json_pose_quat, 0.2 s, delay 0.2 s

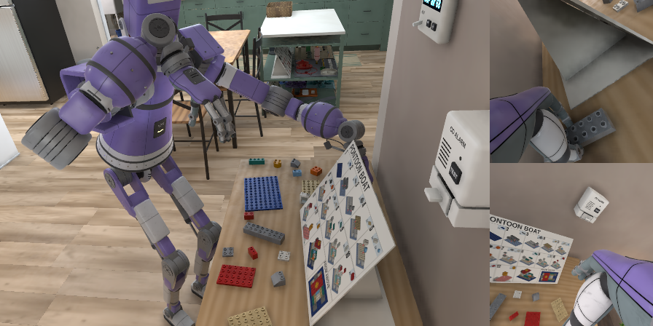R 444 -153 420, 0 0 -100, 100 0 0, 96, tips 15 -12 123, 21 106 124, 4 106 125, -13 107 122. L 637 295 21, 1 20 -98, -66 74 14, 15, tips 16 -27 124, 15 -70 125, 6 -44 70, -10 -40 62. Base. Camera 964 -657 761, -55 65 -52, 79 61 -7
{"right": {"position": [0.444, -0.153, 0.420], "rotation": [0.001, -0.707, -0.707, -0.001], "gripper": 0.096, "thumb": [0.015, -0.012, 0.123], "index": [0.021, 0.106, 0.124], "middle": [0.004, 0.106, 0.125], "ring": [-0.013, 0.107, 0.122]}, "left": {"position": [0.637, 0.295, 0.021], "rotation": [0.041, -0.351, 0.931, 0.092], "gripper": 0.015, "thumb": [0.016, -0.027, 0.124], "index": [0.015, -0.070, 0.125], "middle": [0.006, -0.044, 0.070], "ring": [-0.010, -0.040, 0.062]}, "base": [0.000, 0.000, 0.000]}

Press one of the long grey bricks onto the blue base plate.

{"left": {"position": [0.637, 0.295, 0.031], "gripper": 0.000, "thumb": [0.017, -0.037, 0.121], "index": [0.017, -0.057, 0.122], "middle": [0.006, -0.044, 0.065], "ring": [-0.010, -0.042, 0.057]}}
